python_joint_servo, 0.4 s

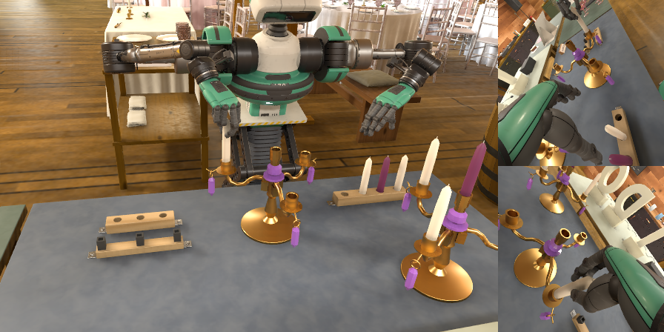R joints 108 87 -80 132 92 -65 15, 432 -233 280, 4 1 -100, 85 53 4, 11, tips 15 32 124, 25 56 126, 5 59 125, -10 43 56, -22 42 51. L joints 114 84 -94 119 123 -64 -41, 420 221 257, 2 -9 -100, -30 95 -9, 96, tips 15 12 123, 21 -106 124, 4 -106 125, -13 -107 122, -28 -104 102. Torso joints 207. Base. Camera 1386 -409 716, -85 21 -49, 22 97 4
right.servo_j([1.878, 1.521, -1.401, 2.296, 1.606, -1.133, 0.258])
right.gripper.move(0.011)
right.move_thumb(0.015, 0.032, 0.124)
right.move_index(0.025, 0.056, 0.126)
right.move_middle(0.005, 0.059, 0.125)
right.move_ring(-0.010, 0.043, 0.056)
right.move_little(-0.022, 0.042, 0.051)
left.servo_j([1.990, 1.461, -1.647, 2.082, 2.144, -1.123, -0.718])
left.gripper.move(0.096)
left.move_thumb(0.015, 0.012, 0.123)
left.move_index(0.021, -0.106, 0.124)
left.move_middle(0.004, -0.106, 0.125)
left.move_ring(-0.013, -0.107, 0.122)
left.move_little(-0.028, -0.104, 0.102)
torso.move(0.207)
base.move(0.000, 0.000, 0.000)

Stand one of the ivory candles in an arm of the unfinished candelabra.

right.servo_j([1.877, 1.521, -1.403, 2.296, 1.606, -1.131, 0.256])
right.gripper.move(0.000)
right.move_thumb(0.019, 0.058, 0.114)
right.move_index(0.022, 0.043, 0.121)
right.move_middle(0.005, 0.047, 0.119)
right.move_ring(-0.010, 0.042, 0.056)
left.servo_j([1.934, 1.371, -1.675, 2.071, 2.057, -1.125, -0.723])
